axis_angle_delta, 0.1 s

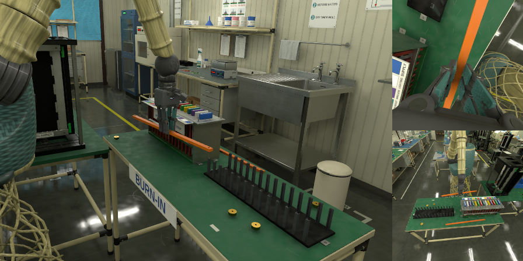R 587 -218 183, 1 -1 -100, -100 3 -1, 16. Base. Camera -85 -1080 538, 65 69 -32, 73 -68 4

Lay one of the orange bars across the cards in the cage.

position: 2.5 2.9 5.0; rotation: 0.03 -0.01 -1.00 2.0; gripper: 0.0
base: 0.0 0.0 0.0
